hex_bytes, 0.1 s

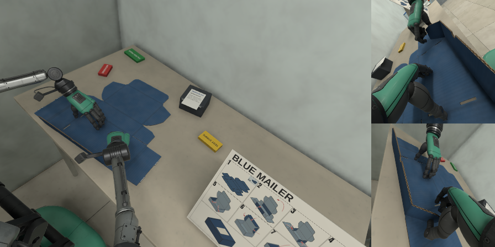R -172 740 454, -2 99 13, -26 -13 96, 28, tips 16 17 107, 16 76 107, 6 44 74, -10 40 66, -21 39 60. L -324 761 602, 3 100 -1, -90 4 44, 96, tips 15 14 122, 21 -106 124, 4 -106 125, -13 -107 122, -28 -104 102. Base. Camera 775, 10 76 64, 99 -13 0

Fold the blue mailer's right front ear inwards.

83585E7F97FB826712B6A80080080080080080080080080080080080080080080080080080080080080011A800800800800800800800800800800800800800800800800800800
